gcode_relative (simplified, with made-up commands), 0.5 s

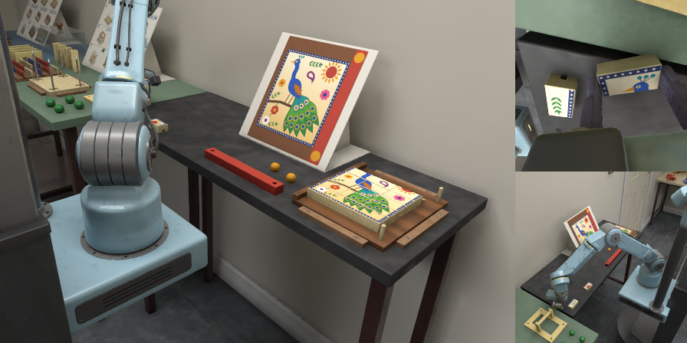R 373 511 23, 0 0 -100, 90 43 0, 55. Base. Camera -249 -681 443, 63 64 -45, 73 -68 4

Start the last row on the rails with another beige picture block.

G91 G1 X1.7 Y-19.0 Z41.3 A0.0 B0.0 C-1.1 S45.0
